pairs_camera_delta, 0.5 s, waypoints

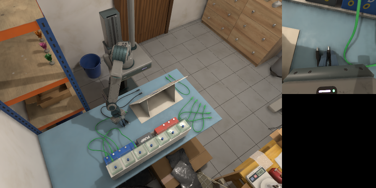R -136 232 1331, 30 72 63, -65 64 -42, 11. Base. Camera 1266, 2 -53 -84

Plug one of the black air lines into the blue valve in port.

position x=+2 y=-8 z=-24 rotation rx=+0.1 ry=-0.8 rz=-1.2 grip=-11 | base forward=+0 left=+0 turn_left=+0.0
